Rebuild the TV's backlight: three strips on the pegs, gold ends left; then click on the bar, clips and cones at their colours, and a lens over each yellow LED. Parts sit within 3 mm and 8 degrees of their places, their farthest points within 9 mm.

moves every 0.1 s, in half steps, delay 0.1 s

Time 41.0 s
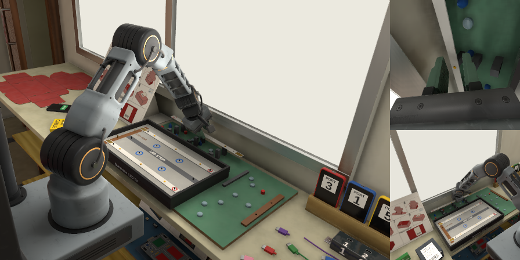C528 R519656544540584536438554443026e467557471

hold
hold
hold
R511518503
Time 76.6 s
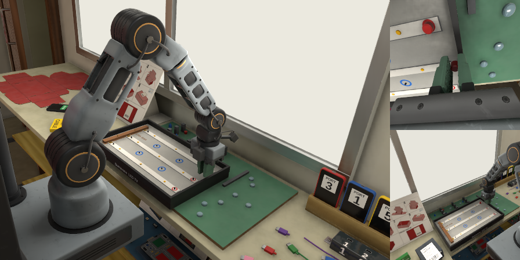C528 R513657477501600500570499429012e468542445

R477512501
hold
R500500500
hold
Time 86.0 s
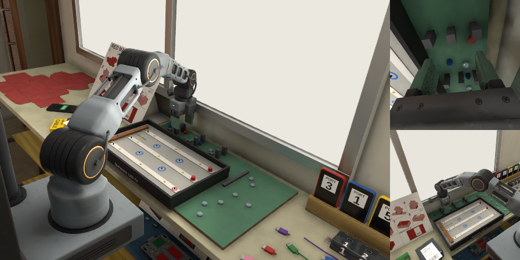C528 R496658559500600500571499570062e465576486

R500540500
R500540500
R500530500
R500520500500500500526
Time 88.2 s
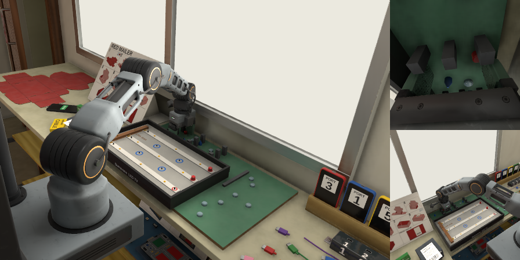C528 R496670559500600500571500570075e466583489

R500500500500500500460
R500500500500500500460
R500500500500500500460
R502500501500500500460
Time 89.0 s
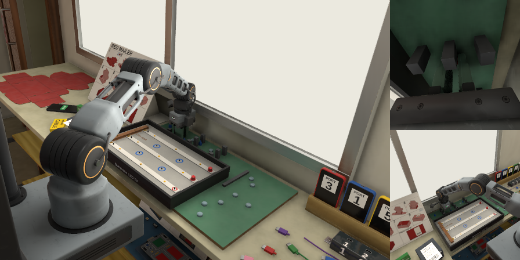C528 R496670559500600500571500570012e466583489

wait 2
R501478496
R502456488
R501440463
R500442435
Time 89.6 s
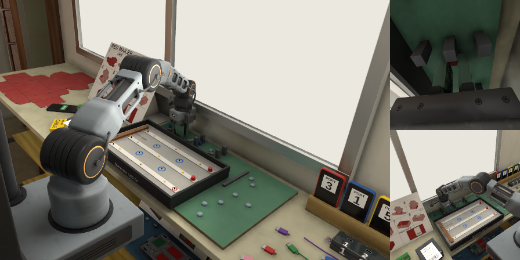C528 R496664557500600500571499570012e465575485

R500456410
R500472394
R500486387
R501494385
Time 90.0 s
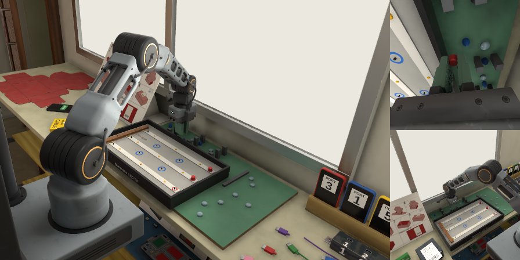C528 R496656538500600501571499570012e464557472

R501500385
R501500385
R501500385
R500500387
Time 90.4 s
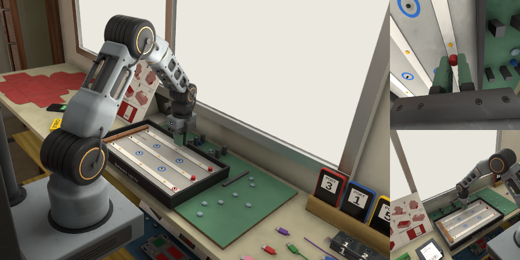C528 R496656514500600501571499570012e462546460

R501500385
R501500385
R502502388
R502502388
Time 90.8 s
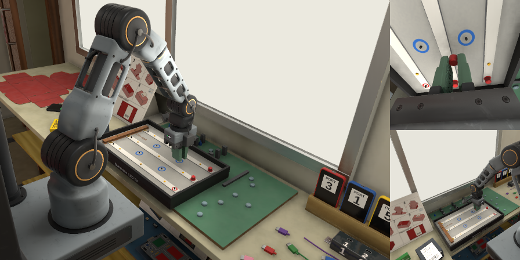C528 R496656490500600501571499570012e460539447

R500504387
R501506392
R500512415
R502516444
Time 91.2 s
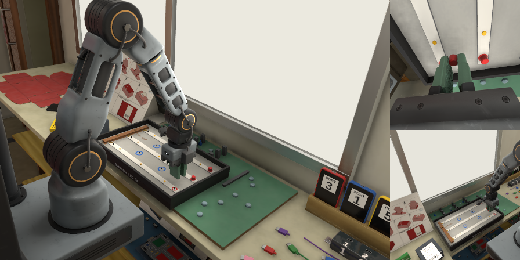C528 R496656467500600501572499570012e459536437

R502512471
hold
hold
hold
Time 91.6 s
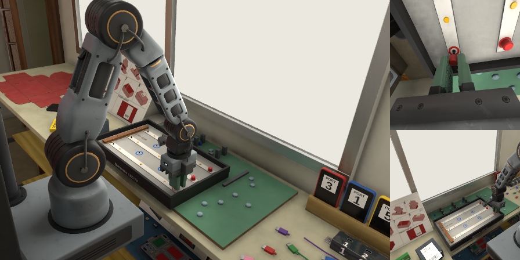C528 R496658462500600500571500570012e459536436

hold
R500508500
R500516500
R500518500
R500514500
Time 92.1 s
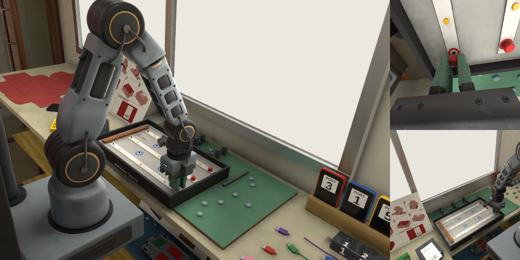C528 R496661462500600500571500570012e461537438

R500516500
R500520500
R500520500
R500522500
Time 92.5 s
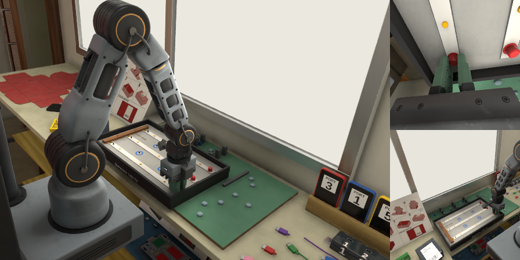C528 R496663462500600501571500570012e463538439

R500522500
R500518500498500499510
R500510500498500499507
R500500500
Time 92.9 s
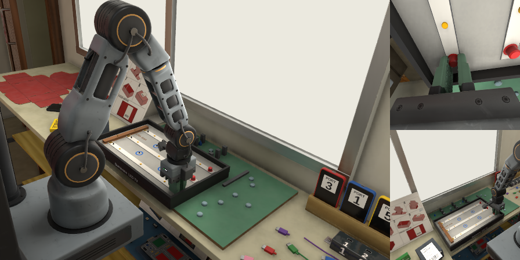C528 R496663462500600501572499570012e464538439

R499498498
R499498498
hold
hold
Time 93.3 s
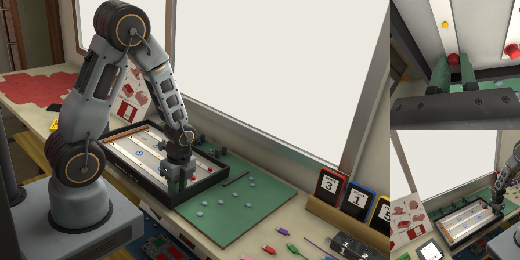C528 R496663462500600500572500570020e463538439

hold
hold
R500482500
R501466504
R501462525500506500500
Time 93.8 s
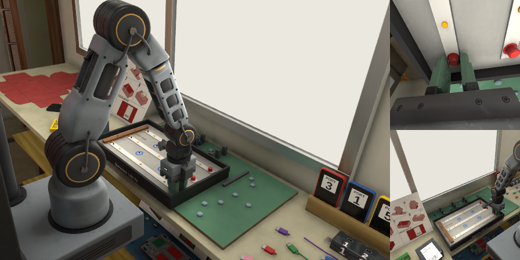C528 R496660462500600500572500570020e460536437

R502468551500512500500
R502476578500520500500
R503486595500524500500
R503494603500526500500
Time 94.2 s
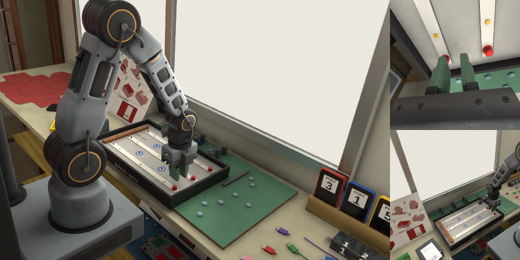C528 R497654474501600500579500562020e458537441

R504498606500528500500
R502500605500528500500
R503500603502528501500
R502500605502528501500
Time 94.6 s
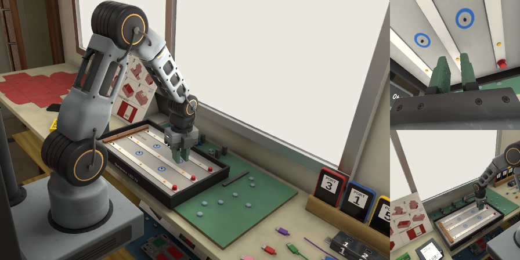C528 R497654496501600499589500545020e461542452

R502500605502526501500
R504502606500526500500
R505502604500526500500
R505502604502528501500
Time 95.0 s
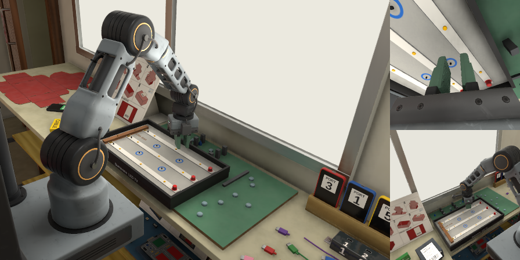C528 R498654518500600499596500527020e463550465

R502502605502528501500
R503504603502526501500
R504508599502524501500
R503514574502520499500
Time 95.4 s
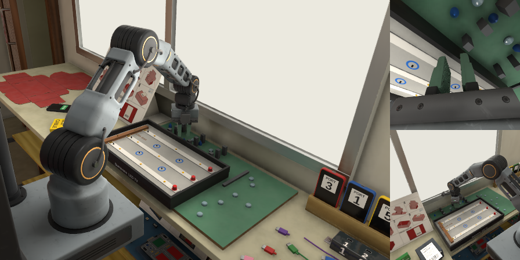C528 R498655540500600500600500508020e465562477

R502516549501514498500
R501510523
hold
hold
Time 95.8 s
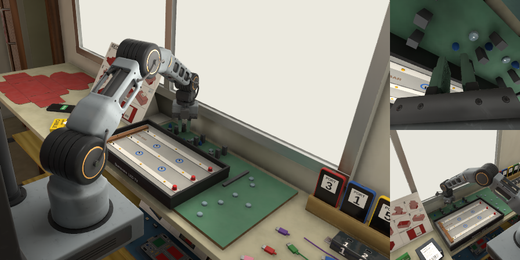C528 R498657549501600500600499499020e466568481

hold
R500500500
hold
R500510500
R502528501502500501500
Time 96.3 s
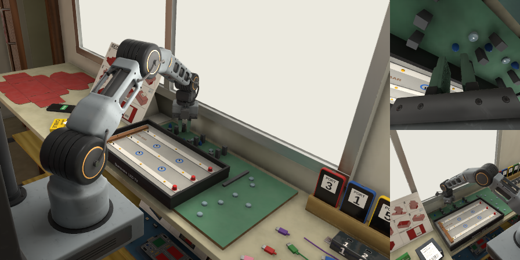C528 R498657549501600500600499499020e466568481

R502546499
R501554498
R500550500
R500534500
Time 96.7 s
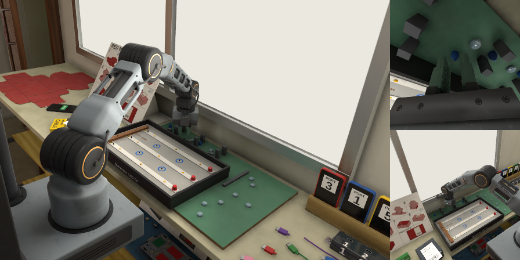C528 R499667549500600501600500499020e467573483

R500518500
hold
hold
R500498500500500500480
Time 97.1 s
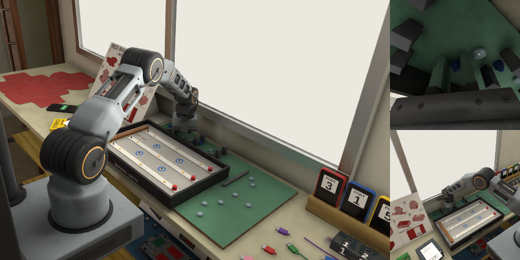C528 R499670549500600501600500499020e467574484

hold
R500500500
hold
hold
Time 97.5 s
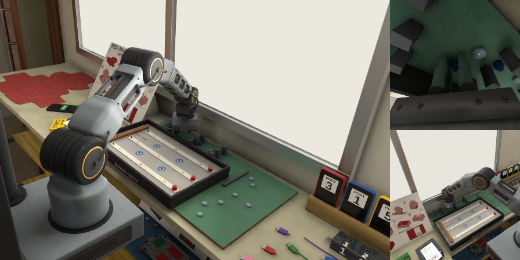C528 R499670549500600501600500499013e467574484

hold
R500484500
R500464500
R495444494
R489438488
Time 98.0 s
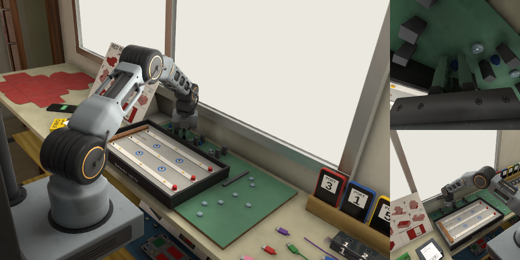C528 R498664549500600501600500499013e466571482

R472448475
R454470459
R439488444
R431498438
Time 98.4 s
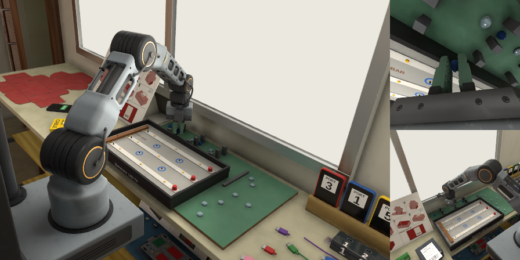C528 R490656541501600501600499499013e461559476

R428504435
R433508438
R449512454
R465514469
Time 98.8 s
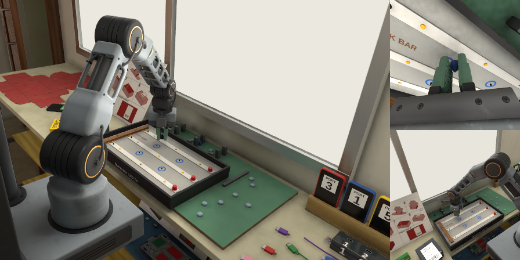C528 R476658529501600501600499499013e454550469

R484510485
hold
hold
hold
hold
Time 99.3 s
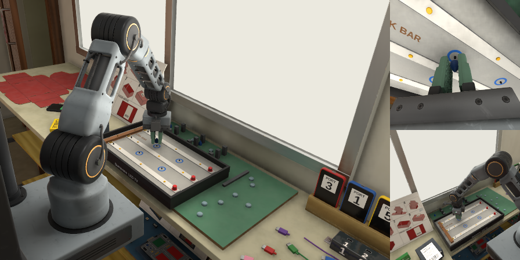C528 R474659527500600501600500499013e454550469

R500510500
R500518500
R500518500
R500514500
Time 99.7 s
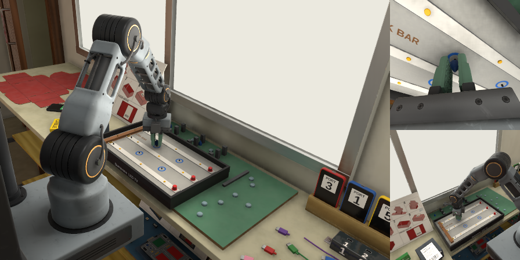C528 R474662527500600501600500499013e454551470

R500516500
R500520500
R500520500
R500526500
